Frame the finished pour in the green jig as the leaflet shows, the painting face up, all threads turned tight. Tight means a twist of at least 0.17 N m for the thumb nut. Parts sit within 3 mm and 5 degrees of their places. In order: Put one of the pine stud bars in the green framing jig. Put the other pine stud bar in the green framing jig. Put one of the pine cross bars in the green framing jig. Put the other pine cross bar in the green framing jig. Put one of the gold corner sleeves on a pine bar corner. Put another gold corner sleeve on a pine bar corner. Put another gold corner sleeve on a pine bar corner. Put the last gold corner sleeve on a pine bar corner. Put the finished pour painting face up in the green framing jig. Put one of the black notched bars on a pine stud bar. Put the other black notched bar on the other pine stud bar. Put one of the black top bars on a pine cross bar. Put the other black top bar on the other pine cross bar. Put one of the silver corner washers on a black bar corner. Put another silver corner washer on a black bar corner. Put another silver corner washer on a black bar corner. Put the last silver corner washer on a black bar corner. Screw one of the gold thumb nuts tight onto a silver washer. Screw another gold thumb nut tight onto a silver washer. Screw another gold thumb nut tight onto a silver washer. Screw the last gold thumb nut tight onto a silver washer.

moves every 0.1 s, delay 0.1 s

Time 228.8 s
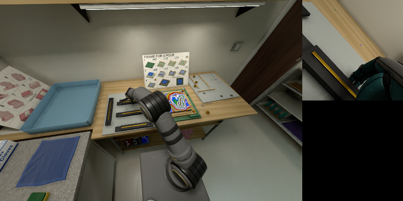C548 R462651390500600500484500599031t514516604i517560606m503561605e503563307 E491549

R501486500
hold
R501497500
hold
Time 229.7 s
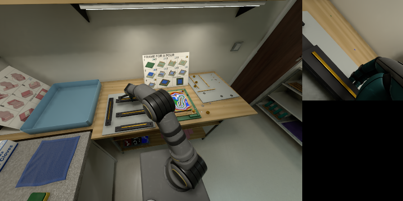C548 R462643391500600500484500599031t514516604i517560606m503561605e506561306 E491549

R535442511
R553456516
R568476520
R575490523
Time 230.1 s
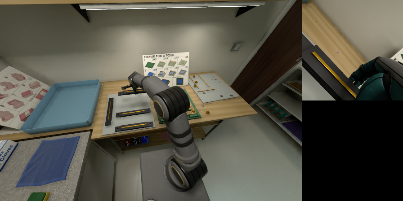C548 R476625395500600500484500599031t514516604i517560606m503561605e517553303 E491549

R579499524
R580502525
R580503525
R580503524
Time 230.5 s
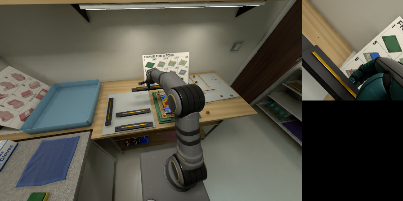C548 R501625402500600500484500599031t514516604i517560606m503561605e527553305 E491549

R580503524500501500500
R580503525
R580504525
R578504524
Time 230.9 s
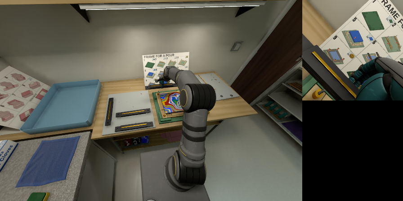C548 R527626410500600500485500599031t514517604i517560606m503561605e538556310 E491549

R569503520
R556502516
R535501510
hold
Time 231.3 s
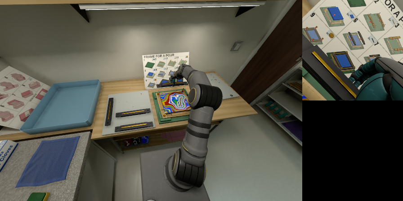C548 R545627415500600500485500599031t514517604i517560606m503561605e545560314 E491549

R506500502
hold
hold
hold
hold
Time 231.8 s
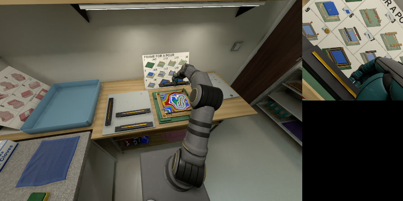C548 R548627416500600500485500599031t514517604i517560606m503561605e547562315 E491549

hold
R499500499
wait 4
R496507499
R493515497501499500500
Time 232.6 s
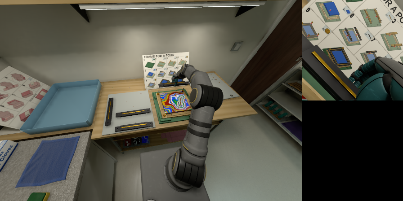C548 R548627416500600500485500599031t514517604i517560606m503561605e547562315 E491549

R490522496502499500500
R489524495
R490521496502499500500
R492517497
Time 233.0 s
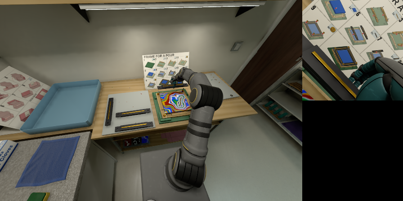C548 R545634415500600502484498599031t514517604i517560606m503561605e547562315 E491549

R495512498
R498509499
R499507499
R500507500
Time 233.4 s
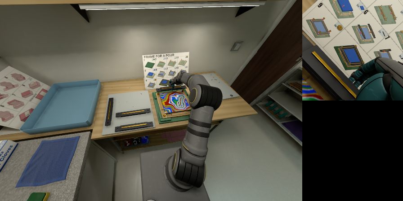C548 R543638414500600503484497599031t514517604i517560606m503561605e547562315 E491549

R500511500
R501516501
R501517501
R501513501
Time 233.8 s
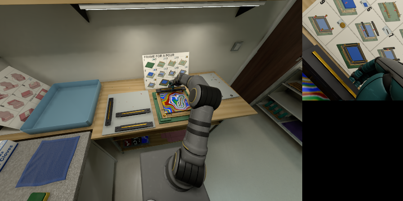C548 R543641414500600503484497599031t514517604i517560606m503561605e547563316 E491549

R500508500
hold
hold
hold
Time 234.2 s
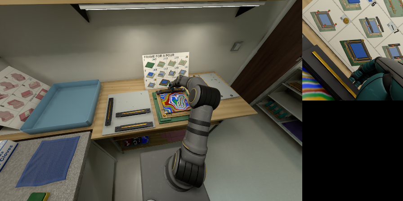C548 R543645414500600503484497599031t514516604i517560605m503561605e548565317 E491549

hold
R500500500t500506499i501500500m500501500
Rt499500500i500499500m500499500
Rt500499500i500501500m500501500
Rt500498500i499501500m500501500
Rt500498500i500502500m500502500
R501498500t500497500i500503500m500503500
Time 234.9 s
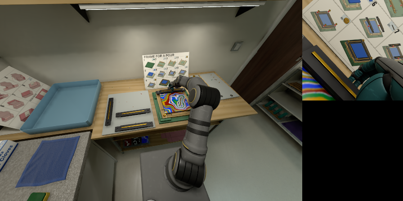C548 R543645415500600503484497599035t513515604i517562606m503563606e548565317 E491549

R501484500t500496500i500505500m500505500
R499468498t500498500m500504500
R488455487
R475453472
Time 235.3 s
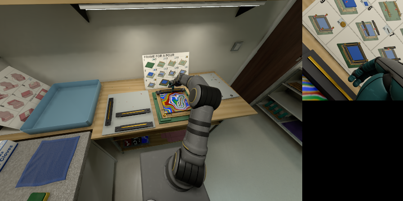C548 R542638414500600503484497599043t513512604i517567606m503567606e546561314 E491549

R460464456
R451479445t499500500
R445492439499500500500
R443499436
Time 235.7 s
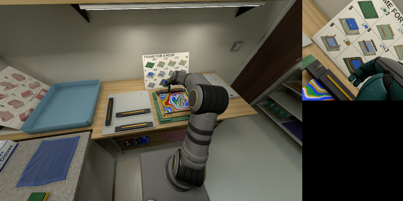C548 R530629401500600503484497599043t513512604i517567606m503568606e541552304 E491549

R443501436498501500500
R443501435
R443501436
R443501436
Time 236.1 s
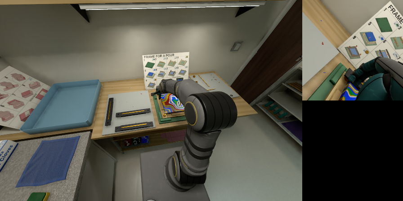C548 R511629380500600502484498599043t512511604i517567606m503568606e532545289 E491549

R443501436498501501500
R443501436
R443502436
R443504437
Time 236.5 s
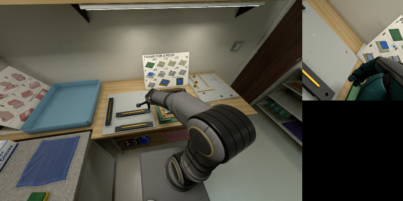C548 R490629357500600501485499599043t512511604i517567606m503568606e531542273 E491549

R446513440499501500500
R451524446
R464536460
R478540476
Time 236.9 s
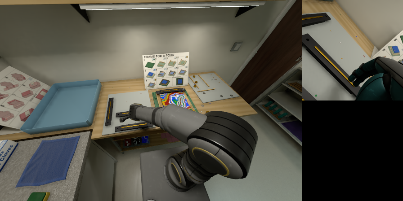C548 R474635340501600501486499599043t512511604i517567606m503568606e529542272 E491549

R490531489
hold
hold
hold
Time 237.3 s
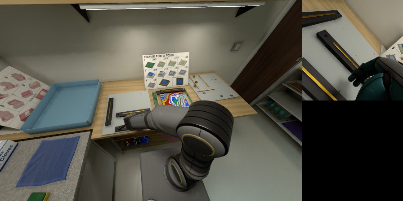C548 R471643336500600500486500599043t512511604i517567606m503568606e526543278 E491549

hold
hold
hold
R501500501
R502500502
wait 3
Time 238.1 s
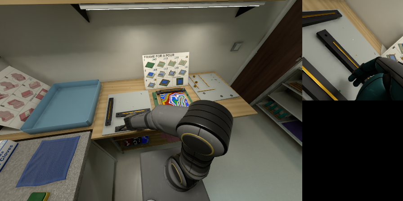C548 R472643337500600500486500599043t512511604i517567606m503568606e526543278 E491549

hold
R499508499
R498516497500499500500
R497523497
R498524498
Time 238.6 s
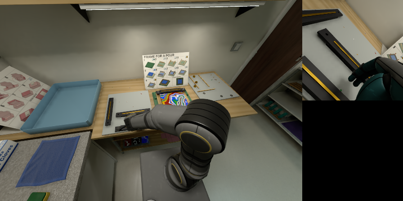C548 R471646336500600500485500599043t512511604i517567606m503568606e524544281 E491549

R499521499e492506522
R500517500
R501511500
hold
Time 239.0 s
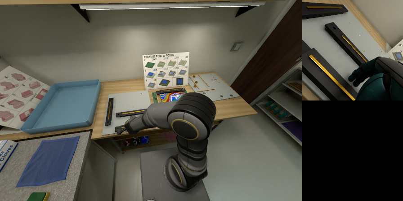C548 R471653336500600500485500599043t512511604i517567606m503568606e522546288 E491549

hold
hold
hold
Rt501506500i501493500m500494500
hold
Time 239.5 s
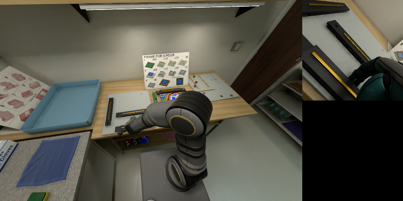C548 R471654335500600500485500599043t512512604i517567606m503567606e522546288 E491549

hold
Ri500497499
Rt501504500i499496499m500498499
Rt501505500i499494499m500497499
